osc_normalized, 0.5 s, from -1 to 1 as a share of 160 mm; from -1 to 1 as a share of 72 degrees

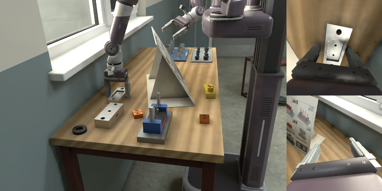R 349 -223 201, 68 59 -44, 73 -62 30, 94. L 505 264 13, 0 0 -100, 100 -1 0, 84. Base. Camera 103 1225 471, 26 -87 -41, -96 -26 -6

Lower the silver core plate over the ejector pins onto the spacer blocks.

[0.000, 0.000, 0.000, 0.000, 0.000, 0.000, -1.00, -0.002, 0.000, 0.030, -0.001, 0.000, 0.002, -0.01, 0.000, 0.000, 0.000]
